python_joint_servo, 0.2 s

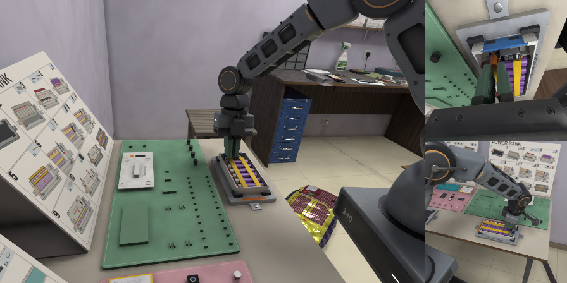R joints 36 33 102 11 54 37, 428 -237 857, -3 21 -98, -99 -16 0, 7. Torso joints 450. Base. Camera 555 385 1192, -10 -89 -44, -99 7 9
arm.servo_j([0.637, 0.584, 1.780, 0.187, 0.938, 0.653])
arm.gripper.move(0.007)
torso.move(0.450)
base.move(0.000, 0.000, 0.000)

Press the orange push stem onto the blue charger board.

arm.servo_j([0.637, 0.596, 1.781, 0.189, 0.924, 0.650])
arm.gripper.move(0.000)
